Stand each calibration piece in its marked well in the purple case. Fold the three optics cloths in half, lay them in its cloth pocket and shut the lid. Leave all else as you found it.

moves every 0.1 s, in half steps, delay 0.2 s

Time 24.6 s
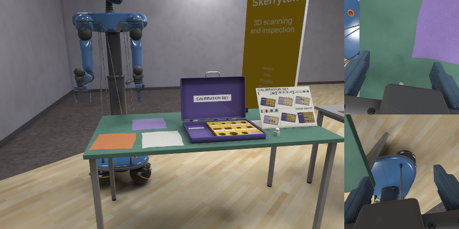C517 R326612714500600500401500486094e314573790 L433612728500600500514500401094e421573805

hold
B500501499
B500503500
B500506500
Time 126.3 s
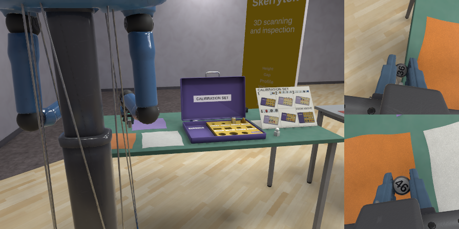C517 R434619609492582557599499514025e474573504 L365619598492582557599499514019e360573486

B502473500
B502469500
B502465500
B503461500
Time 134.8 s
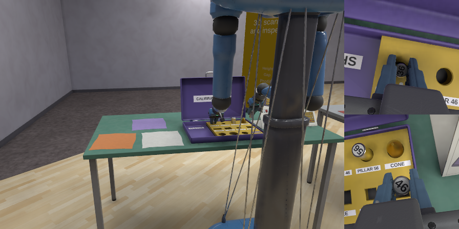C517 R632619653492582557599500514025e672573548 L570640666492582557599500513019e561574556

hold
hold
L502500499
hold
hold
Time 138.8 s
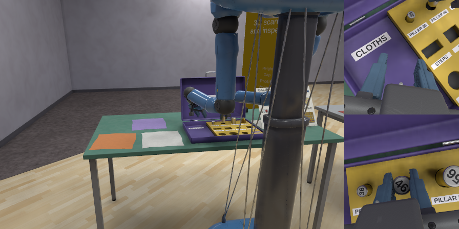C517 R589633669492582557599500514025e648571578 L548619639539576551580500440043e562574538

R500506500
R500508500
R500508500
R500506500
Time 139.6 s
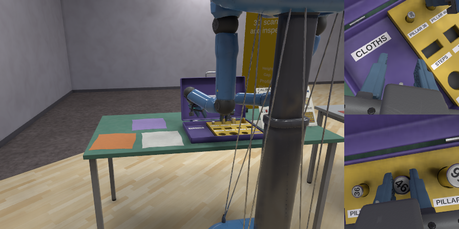C517 R589637669492582557599500514025e648571579 L548619639539576551580500440043e562574538

R499508498
R500506497
R500506497
R500506497
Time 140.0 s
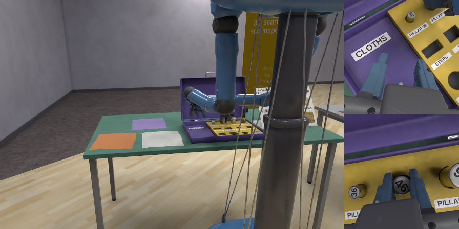C517 R589639669492582557599501514025e647570579 L548619639539576551580500440043e562574538

hold
R499498498
hold
hold
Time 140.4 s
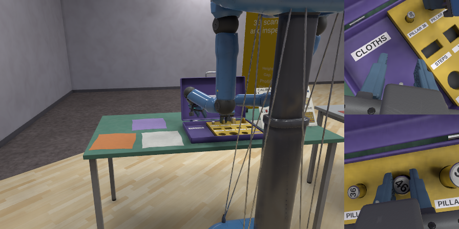C517 R589639669492581557599500514025e647570580 L548619639539576552580500440043e562574538

hold
hold
hold
R499500498500500500513
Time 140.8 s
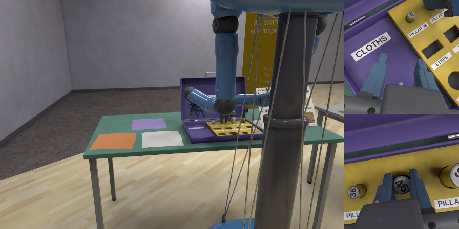C517 R589639669492582557599500514025e647570579 L548619639539576551580500440043e562574538

hold
hold
hold
hold
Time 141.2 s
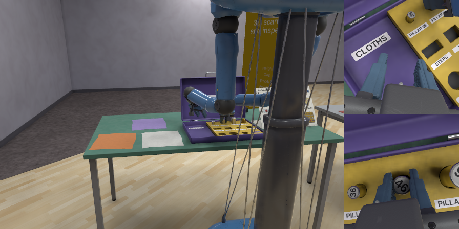C517 R589639669492582557599500514025e647570579 L548619639539576551580500440043e562574538

hold
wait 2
R503478490
R507458478499500498503
R517452468496500498500
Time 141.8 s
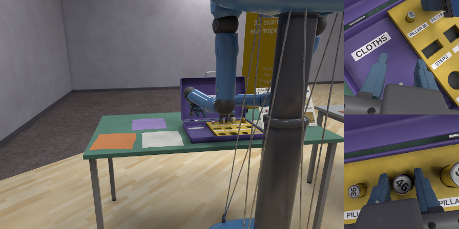C517 R589639669492582557599500514038e647570579 L548619639539576551580500440043e562574538

R528454463496498498500
R548468461490494497500
R565484461484490494500
R574496462483490493500
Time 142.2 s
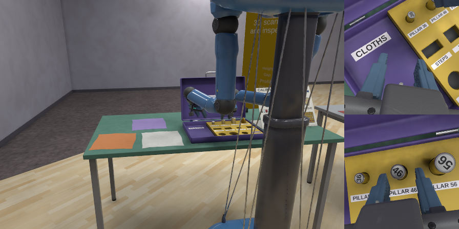C517 R592629662492583555599500514041e653573573 L548619639539576551580500440043e562574538

R579502463484490494500
R581502462484488494500
R581500462483488493503
R581502462483490493500
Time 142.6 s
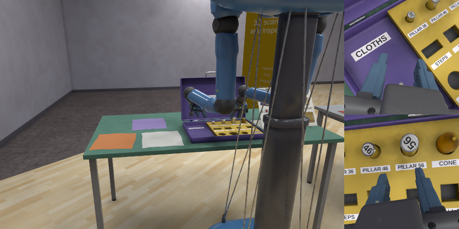C517 R608627654492589544597498522041e662574565 L548619639539576551580500440043e562574538

R581502462483490493500
R581500462483488493500
R581500462483488493500
R581500462483490493500
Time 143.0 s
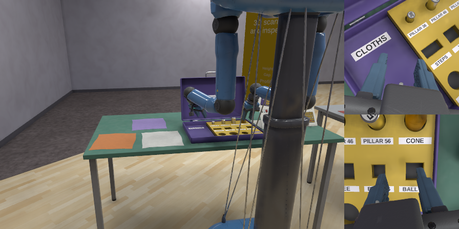C517 R626628645492595531595497531044e668574556 L548619639539576551580500440043e562574538

R581500462483490493500
R581500462483490493503
R583502461483490493500
R581502462483490493500
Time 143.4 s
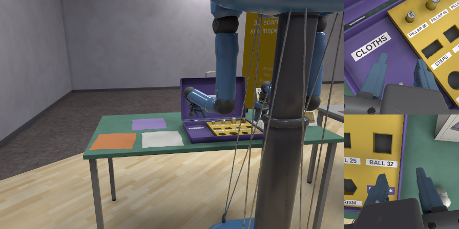C517 R644627636494598518592498540044e669574549 L548619639539576551580500440043e562574538

R578506464483490493500
R563520472485490493500
R545538480491494494500
R526554489495498496500
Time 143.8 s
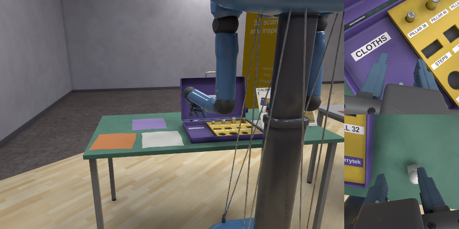C517 R661628627497600505588500547047e666573545 L548619639539576551580500440043e562574538

R511562495
R504556499
R500542500
R500522500
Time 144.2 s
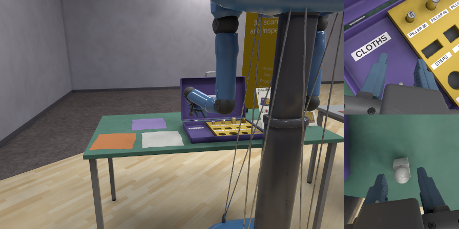C517 R668639624499600499587501550047e665573545 L548619639539576551580500440043e562574538

hold
hold
R500498500500500500460
R500498500500500500460
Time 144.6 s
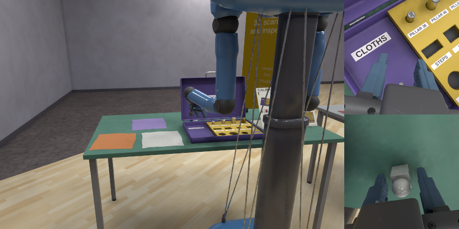C517 R668645624500600500587500550047e665573546 L548619639539576551580500440043e562574538

R500500500500500500460
R500500500500500500460
R500500500500500500471
hold
hold
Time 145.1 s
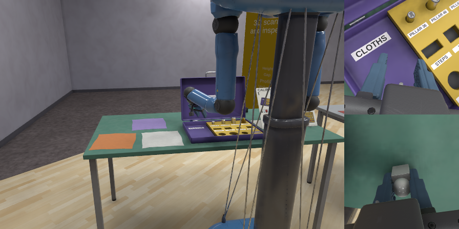C517 R668645624500600500587501550026e665573546 L548619639539576551580500440043e562574538

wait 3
R496478501
R492454503500502500500
R488436504500504500500
R480430507500506500500
R464444511500508500500
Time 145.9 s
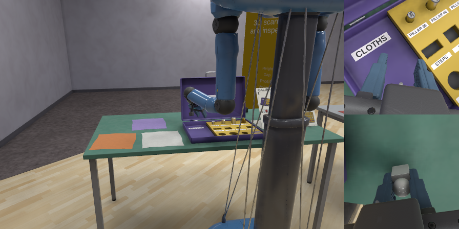C517 R667640625500600500587500550025e665573545 L548619639539576551580500440043e562574538

R448464517500512500500
R433482523500514500500
R424494527500514500500
R419500528498514501500
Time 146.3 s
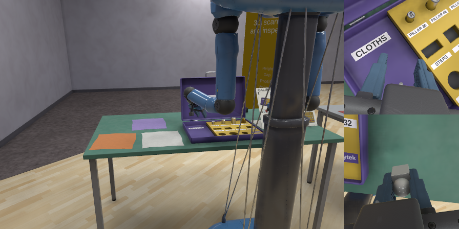C517 R660628627500600500590500544025e667574548 L548619639539576551580500440043e562574538

R419500528500516503500
R421498527501516502500
R418498526501514502500
R418498526500514500500
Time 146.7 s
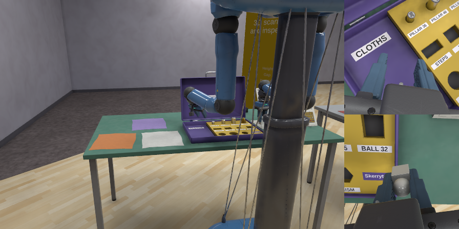C517 R642627633501600500594499533025e666574558 L548619639539576551580500440043e562574538

R421498527500514500500
R425500526500514503500
R431500524500514503500
R447498518500510500500
